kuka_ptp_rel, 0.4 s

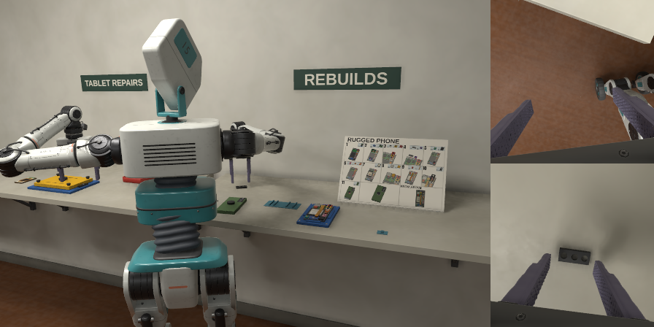R joints 78 31 -72 63 -104 96 27, 588 -250 42, -1 0 -100, 5 -100 0, 69. L joints 135 98 -107 130 104 -115 36, 269 410 179, 0 0 -100, 0 -100 0, 128. Torso joints 385. Base. Camera -1397 -172 616, 97 -5 -24, -6 -100 -4

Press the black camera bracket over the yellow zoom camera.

R: PTP_REL {A1 0.09, A2 -0.67, A3 -0.18, A4 -1.06, A5 -0.10, A6 -0.25, A7 -0.34}
L: PTP_REL {A1 -0.04, A2 -0.02, A3 -0.05, A4 -0.10, A5 -0.06, A6 0.05, A7 -0.10}
